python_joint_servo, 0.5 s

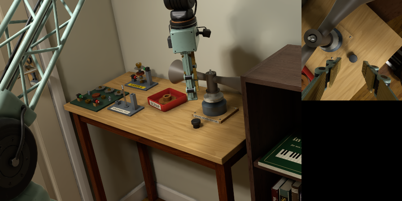R joints -18 53 85 0 42 -106, 883 269 152, 1 0 -100, -84 -55 -1, 60. Torso joints 221. Camera -179 -688 794, 60 68 -42, 68 -71 -17
arm.servo_j([-0.306, 0.917, 1.488, -0.003, 0.729, -1.843])
arm.gripper.move(0.060)
torso.move(0.221)

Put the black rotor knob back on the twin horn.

arm.servo_j([-0.307, 0.988, 1.513, 0.010, 0.636, -2.060])
